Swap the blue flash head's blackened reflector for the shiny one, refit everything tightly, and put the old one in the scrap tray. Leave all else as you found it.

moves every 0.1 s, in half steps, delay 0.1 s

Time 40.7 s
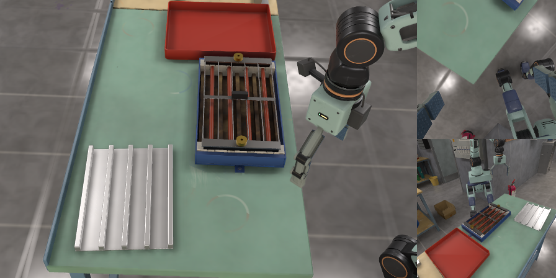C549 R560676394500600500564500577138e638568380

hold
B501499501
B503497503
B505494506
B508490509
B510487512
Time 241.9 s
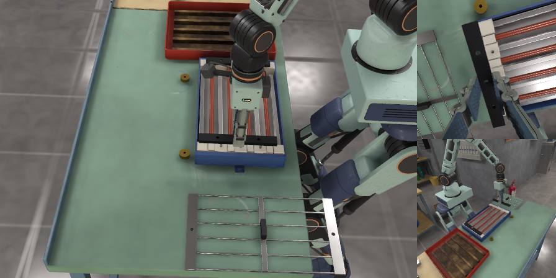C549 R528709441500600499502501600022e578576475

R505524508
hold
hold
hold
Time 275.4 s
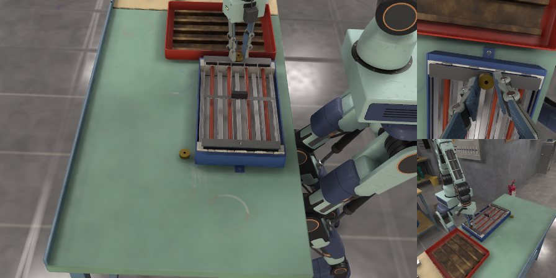C549 R531715521501600500599500516025e579574502

R499502502500618500500
R499502502500618500500
R499502502501618498500e492502479
R500502500501618498500
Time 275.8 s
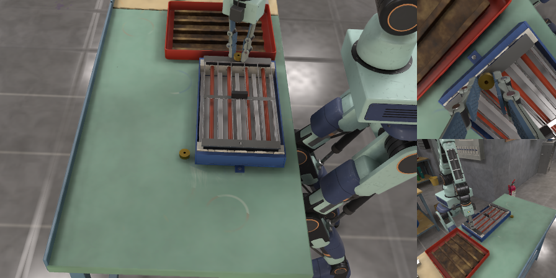C549 R531715521500600499581500442025e578574498

R502502501501620498500
R502502501500622500500
R502502501500610500500
R500502500501570498500
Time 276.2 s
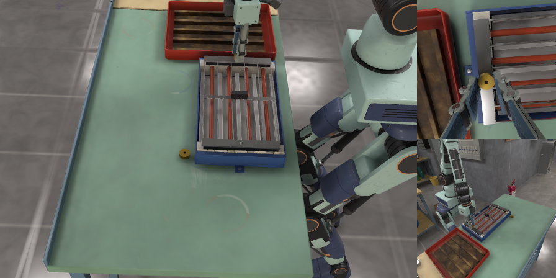C549 R531715521499600500495500400025e575575491

R500502500501524498513
hold
hold
hold
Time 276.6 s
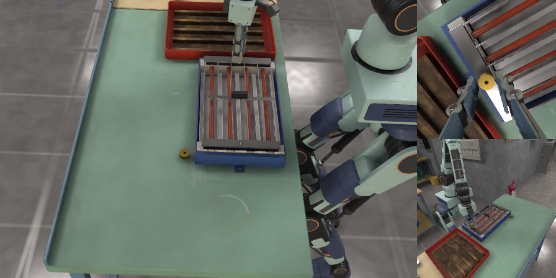C549 R531715521500600500474500403037e575576489

hold
hold
R500500500500450500500
R500500500500400500500
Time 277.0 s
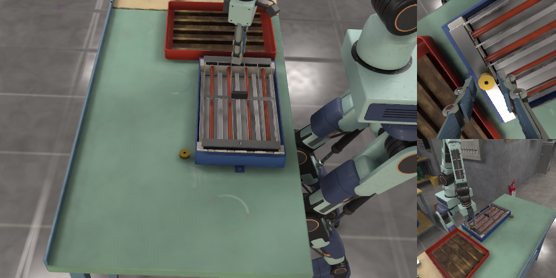C549 R531715521500600500489500401038e575575490

R502500501500382500500
R500500500500380500500
R500500500500380500500
R500500500498380499500
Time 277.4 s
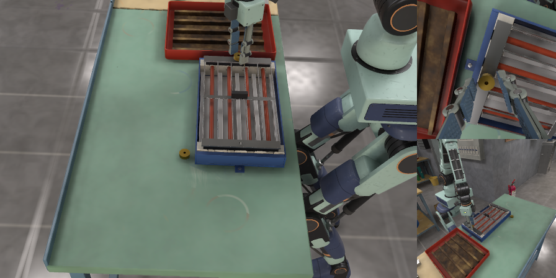C549 R531715521500600501571500429038e577575496

R500500500498382499500
R500500500499382502500
R500498500499382502500
R500500500500382500500
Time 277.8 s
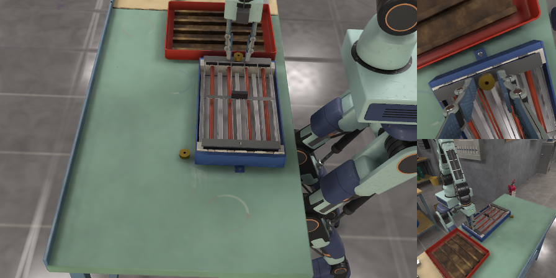C549 R531715521500600500599500510038e579574502

R500500500500382500500e509500531
R500500500500382500500
R500500500500380500500
R498500499500382500500
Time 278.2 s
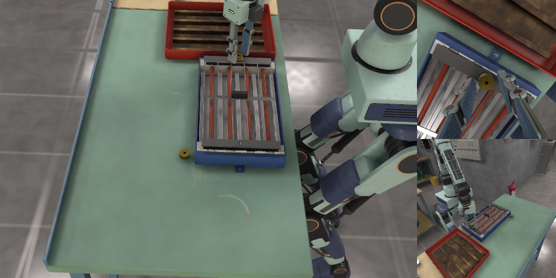C549 R531715521500600500555500584038e581574508

R500500500500380500500
R502500501499380502500
R500500500499382502500
R500500500500380500500
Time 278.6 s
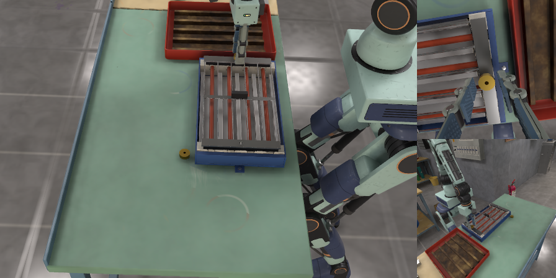C549 R531715521500600500469500595038e583575514

R500500500502378501500
R500500500500382500500
R501500498500380500500e512508538
R498500499500380500500
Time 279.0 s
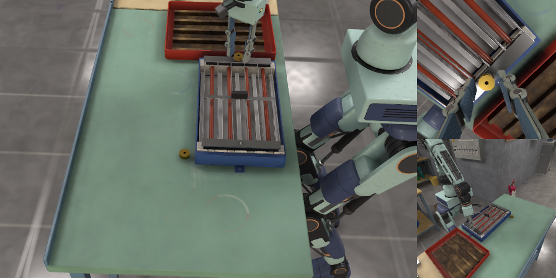C549 R531715521500600500406500534038e585576521

R500500500499384502500
R500500500499382502500
R500500500500382500500
R500500500502390501475
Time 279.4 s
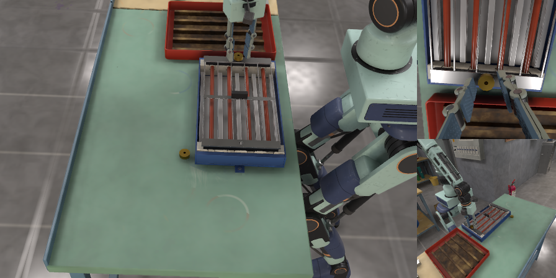C549 R531715521500600500415500448038e587578529

R500500500502432501500
R500500500500476500500
hold
hold
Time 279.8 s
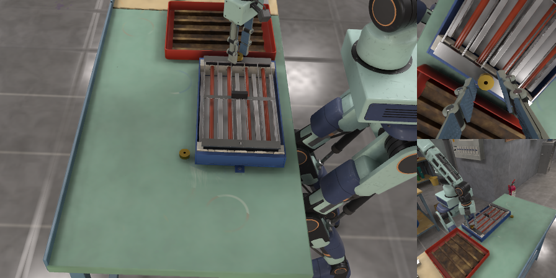C549 R531715521500600500435500424038e588580531

hold
hold
hold
hold
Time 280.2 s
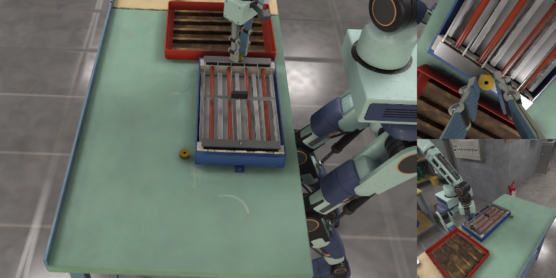C549 R531715521500600500435501424026e588580531

hold
hold
hold
R498500499499546502500
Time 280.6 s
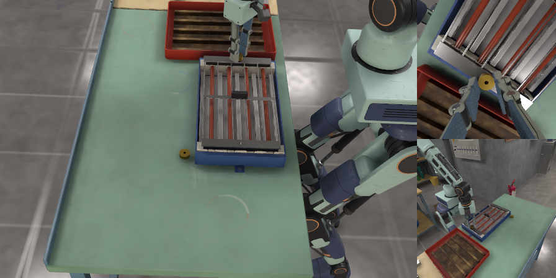C549 R531715521500600500434501424025e588580531

R498500499499594502500
R498500499500612500500
R498500499500612500500
R498500499500612500500
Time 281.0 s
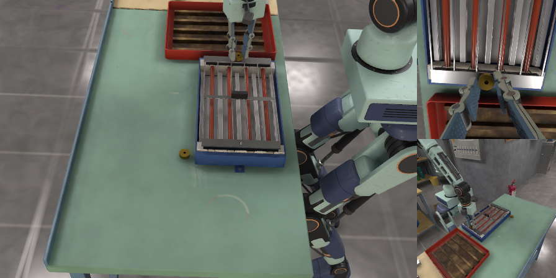C549 R531715521500600500400500490025e586577524

R498500499500610500500
R498500499500610500500
R498502499500612500500
R498502499498612499500
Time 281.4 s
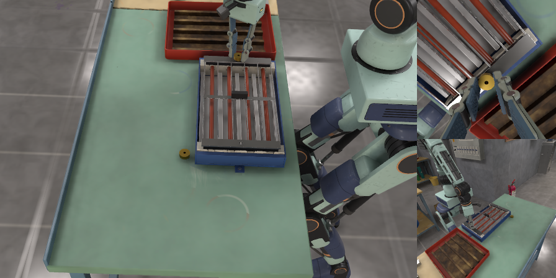C549 R531715521500600500419500559025e584575518

R498502499498612499500
R498502499498612499500e493498481
R498502499498610499500
R498502499498610499500
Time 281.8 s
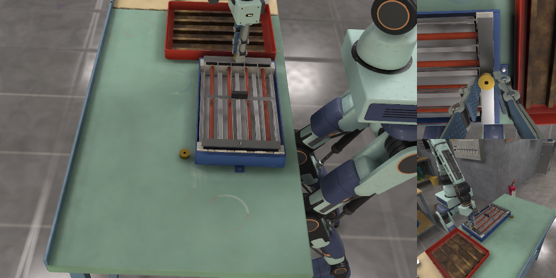C549 R531715521500600500499500600025e582574511

R498502499500612500500
R498502499500610500500
R500502500500610500500
R500502500500612500500
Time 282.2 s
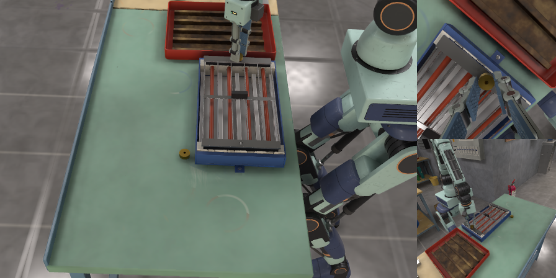C549 R531715521500600500573500568025e580574506

R500502500500612500500
R500502500500612500500
R500502500500610500500
R500502500500608500500
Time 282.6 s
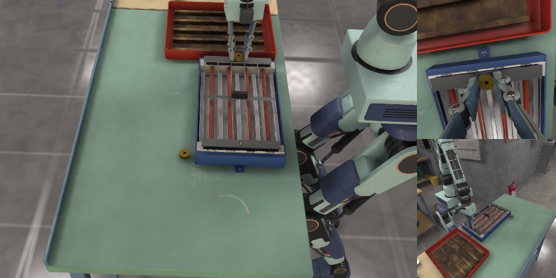C549 R531715521500600500600500492025e578574501

R500502500500612500500e493502484
R500502500500614500500
R500502500500612500500
R500502500500610500500
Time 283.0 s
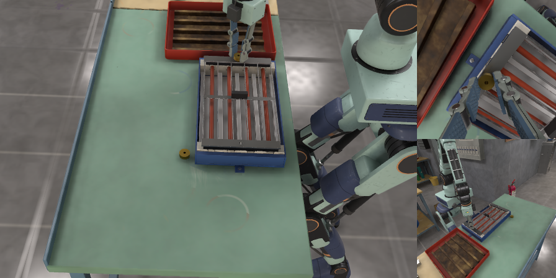C549 R531715521500600500561500421025e577575496

R500502500500612500500
R500502500500612500500
R500502500500604500500
R500502500500566500500
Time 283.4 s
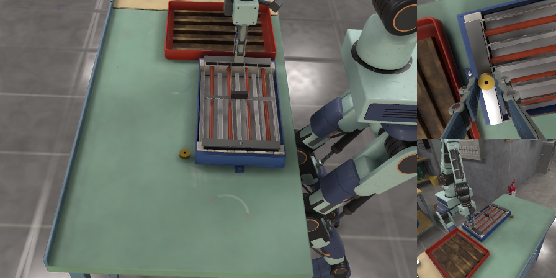C549 R531715521500600500485500401025e575575490

R500502500500524500513
hold
hold
R500500500500500500500
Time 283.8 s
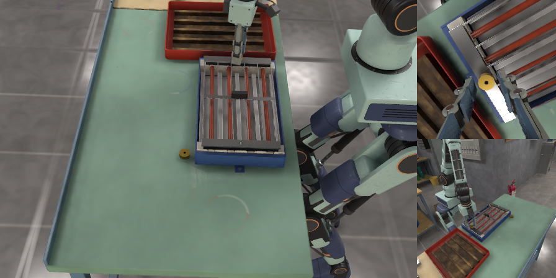C549 R531715521500600500474500403038e575576489

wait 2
R500500500500450500500
R500500500500400500500
R500500500500384500500
R500500500500380500500
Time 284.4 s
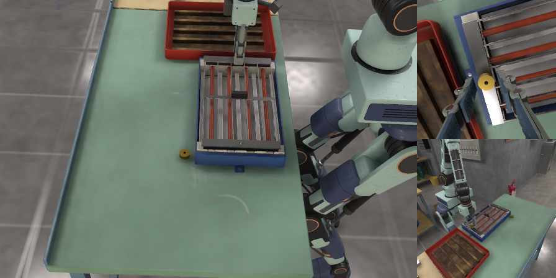C549 R531715521500600500520500402038e576575493

R500500500500378500500
R500500500500378500500
R500498500500380500500
R500498500500382500500
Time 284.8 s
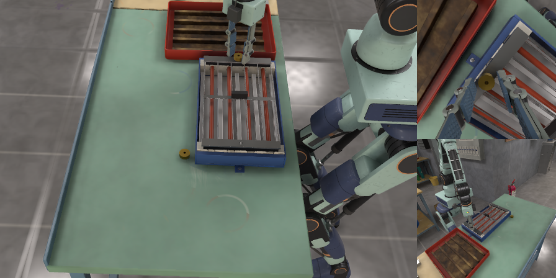C549 R531716521500600500589500455038e578574499

R500500500500380500500e509498534
R500502500500380500500
R500500500498382499500
R501500498498380499500
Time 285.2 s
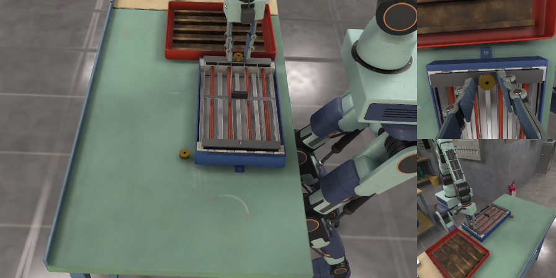C549 R531715521500600500595500530038e579574504

R500500500500382500500
R500500500499378502500
R500500500499380502500
R500500500500380500500
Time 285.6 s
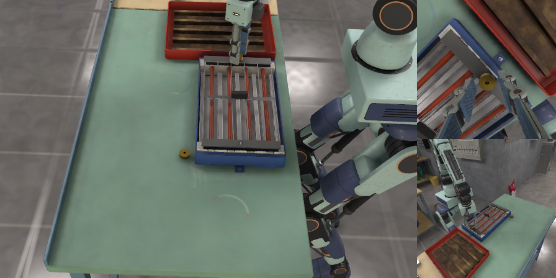C549 R531715521500600500525500597038e582574511

R500500500500380500500
R500500500500380500500
R500500500502380501500
R500500500501384503500
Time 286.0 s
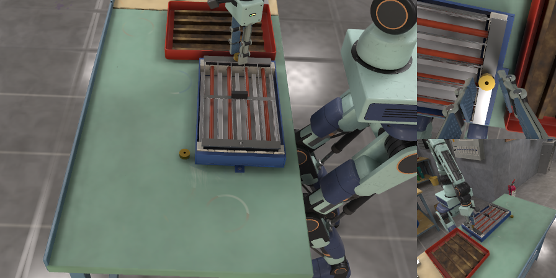C549 R531715521500600500448500586038e583575515

R500500500500382500500
R500500500500382500500e512510541
R500500500500382500500
R500500500500380500500
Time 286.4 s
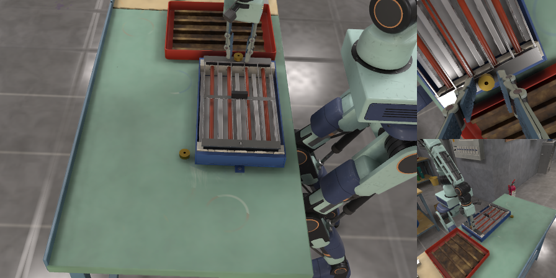C549 R531715521500600500400500503038e586577525

R500500500500382500500
R500500500499390502475
R500500500499430502500
R500500500500474500500
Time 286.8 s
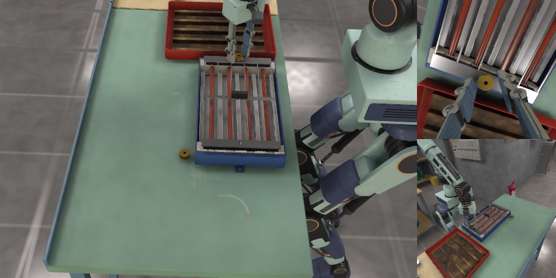C549 R531715521500600500430500429036e588580532

hold
R498500499
hold
hold
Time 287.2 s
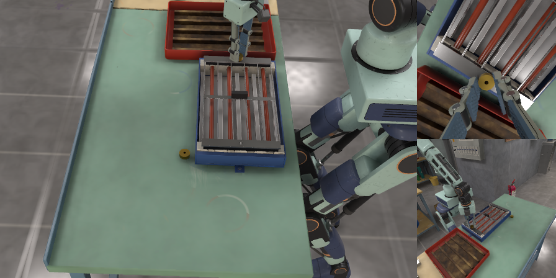C549 R531715521500600500433500426025e588580532

hold
R498500499500546500500
R499500497500592500500
R499500497500610500500
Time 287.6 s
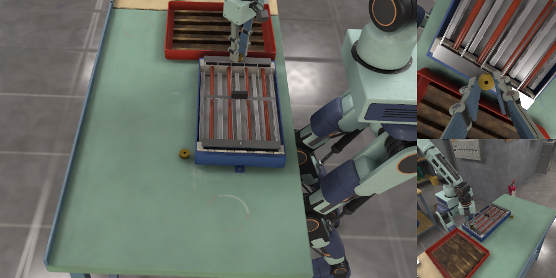C549 R531715521500600500418500443024e587578528

R499500497500610500500
R499500497500612500500
R499500497500614500500
R498500499500614500500
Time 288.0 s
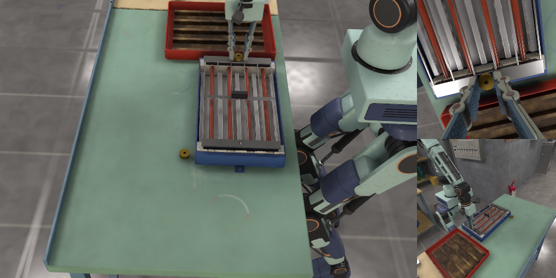C549 R531715521500600500402500521024e585576520

R498500499498614499500
R498500499498614499500
R498502499500614500500
R498502499500612500500
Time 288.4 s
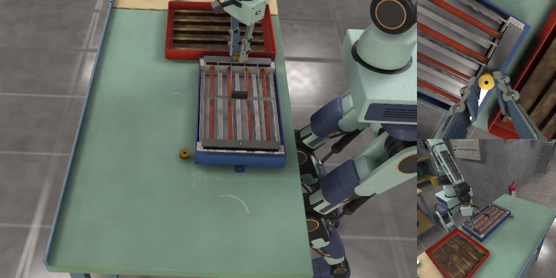C549 R532715521500600500451500587024e583575514

R498502499498612499500
R498502499498614499500e493500481
R498502499498612499500
R498502499498612499500
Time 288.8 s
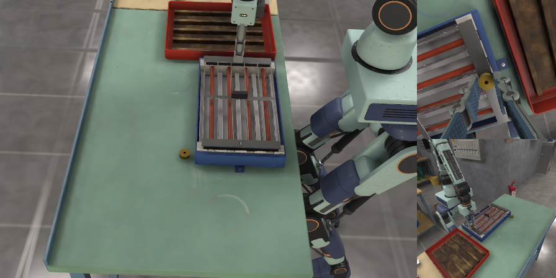C549 R531715521500600500530500595024e581574509

R498502499498614499500
R498502499500610500500
R500502500500612500500
R500502500500614500500
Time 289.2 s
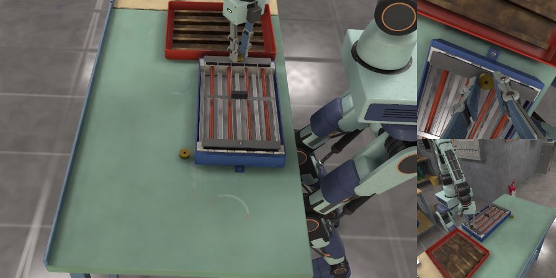C549 R531715521500600500586500551024e580574505

R500502500500614500500
R500502500500612500500
R500500500500496500500
hold
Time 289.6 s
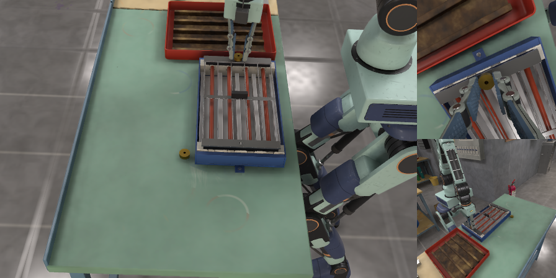C549 R531715521500600500596500472024e578574499

hold
hold
hold
R500500500500510500500
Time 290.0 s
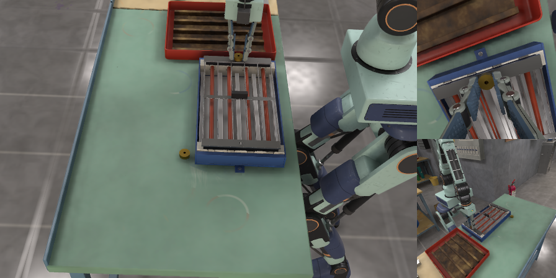C549 R531715521500600500600500492024e578574501

R500500500500524500500
R500500500500534500500
R500500500500538500500
R500500500500538500500
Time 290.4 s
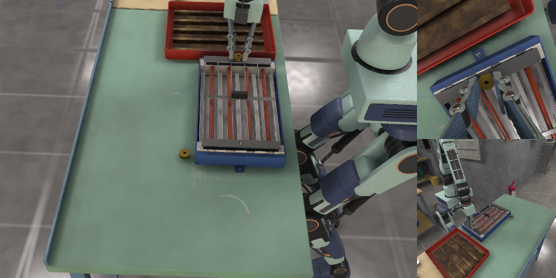C549 R531715521500600500596500473024e578574499

R500500500500536500500
R500500500500536500500
R500500500500536500500
R500500500500524500500
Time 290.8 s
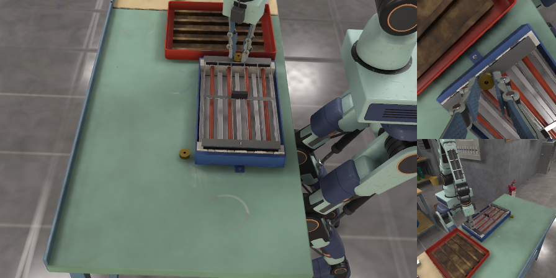C549 R531715521500600500587500451024e578574498

hold
hold
R500500500500506500514
hold
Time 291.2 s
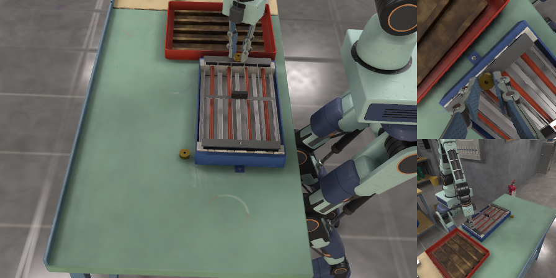C549 R531715521500600500586500449024e578574498

hold
hold
R500498500
R500488500
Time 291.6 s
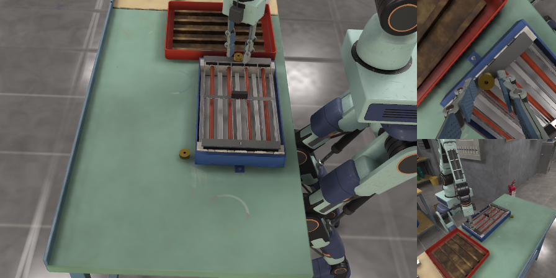C549 R531715521500600500585500447038e578574497

R499476497500498500500
R490468478500482500500
R479468454500464500500
R469478429500444500500
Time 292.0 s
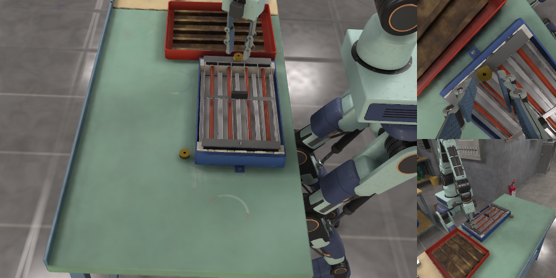C549 R529709516500600500591500458038e582572495

R460488409500430500500
R456494400500424500500
R456498400500422500500
R456500400500422500500
